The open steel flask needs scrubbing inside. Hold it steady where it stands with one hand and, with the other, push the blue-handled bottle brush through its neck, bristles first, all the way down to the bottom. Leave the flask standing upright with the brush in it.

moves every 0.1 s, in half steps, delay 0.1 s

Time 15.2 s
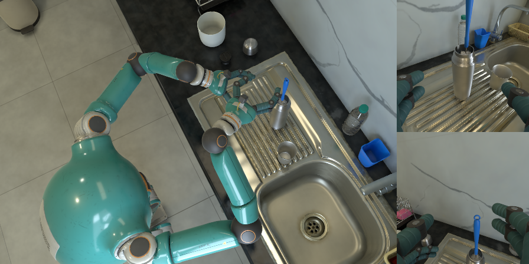C568 R522767393561517577578500438079t500451645i512547647m488548647e506805294 L513817411587547483481500402105t500562645i512440647m488439647e410831456

hold
hold
hold
hold
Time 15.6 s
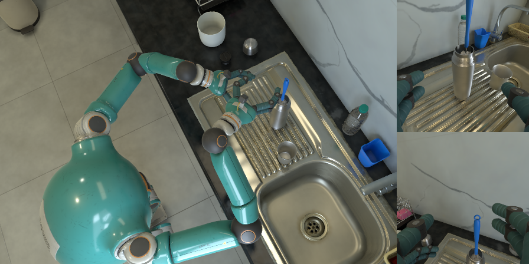C568 R522767393561517577578500438079t500451645i512547647m488548647e506805294 L513817411587547483481500402105t500562645i512440647m488439647e410831456

hold
hold
hold
hold
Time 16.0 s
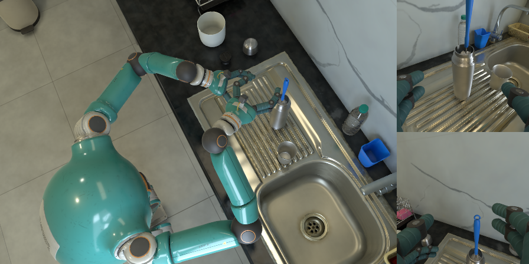C568 R522767393561517577578500438079t500451645i512547647m488548647e506805294 L513817411587547483481500402105t500562645i512440647m488439647e410831456

hold
hold
hold
hold
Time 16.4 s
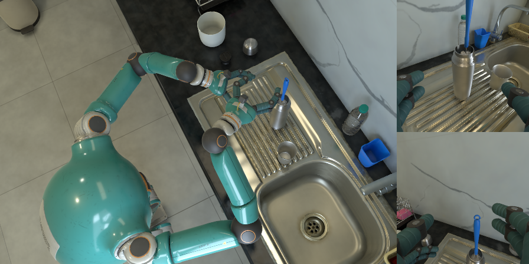C568 R522767393561517577578500438079t500451645i512547647m488548647e506805294 L513817411587547483481500402105t500562645i512440647m488439647e410831456

done
